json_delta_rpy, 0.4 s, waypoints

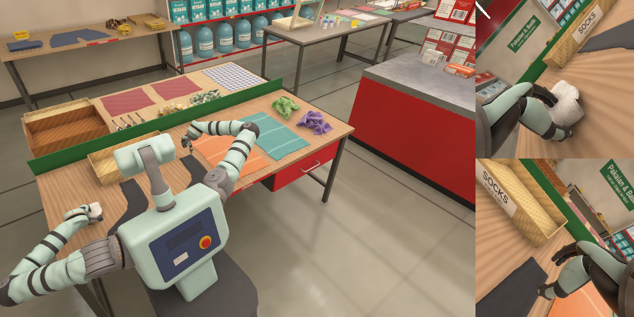R 602 -370 847, 0 0 -100, 100 0 0, 50, tips 13 8 105, 17 71 105, 4 71 106. L 547 205 772, 24 -6 -97, -94 25 -25, 50, tips 13 -8 104, 18 -71 105, 3 -71 105. Base. Camera -524 226 1814, 59 -50 -64, -65 -76 0

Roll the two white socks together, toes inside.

{"right": {"position": {"x": 0.1, "y": 0.1, "z": 0.1}, "grip": 0.63, "thumb": {"thumb_x": 0.2, "thumb_y": 0.2, "thumb_z": 0.1}, "index": {"index_x": 0.0, "index_y": -0.5, "index_z": 0.2}, "middle": {"middle_x": 0.0, "middle_y": -0.3, "middle_z": 0.2}}, "left": {"position": {"x": 3.7, "y": -0.8, "z": -1.0}, "rotation": {"roll": 0.0, "pitch": 0.2, "yaw": 0.0}, "grip": 0.46, "thumb": {"thumb_x": 0.0, "thumb_y": -6.2, "thumb_z": 0.0}, "index": {"index_x": 0.0, "index_y": 7.5, "index_z": 0.0}, "middle": {"middle_x": 0.0, "middle_y": 7.5, "middle_z": 0.0}}, "base": {"forward": 0.2, "left": 0.0, "turn_left": 0.0}}
